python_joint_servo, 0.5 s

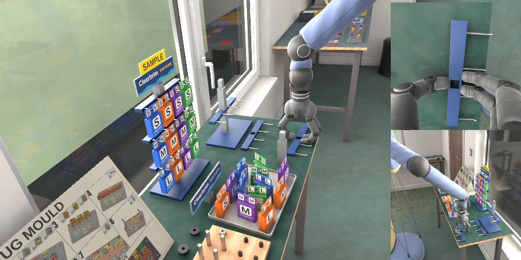R joints 75 54 -120 84 -49 -4 -65, 680 -518 1, -2 1 -100, -100 -10 2, 20, tips 0 -23 157, 15 20 159, -15 19 160. Torso joints 916. Base. Camera 325 494 692, 57 -65 -50, -80 -59 -13
arm.servo_j([1.311, 0.943, -2.088, 1.467, -0.847, -0.068, -1.131])
arm.gripper.move(0.020)
arm.move_thumb(0.000, -0.023, 0.157)
arm.move_index(0.015, 0.020, 0.159)
arm.move_middle(-0.015, 0.019, 0.160)
torso.move(0.916)
base.move(0.000, 0.000, 0.000)

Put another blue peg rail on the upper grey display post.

arm.servo_j([1.349, 0.973, -2.076, 1.516, -0.892, -0.076, -1.121])
arm.gripper.move(0.005)
arm.move_thumb(0.000, -0.012, 0.152)
arm.move_index(0.015, 0.011, 0.155)
arm.move_middle(-0.015, 0.009, 0.156)
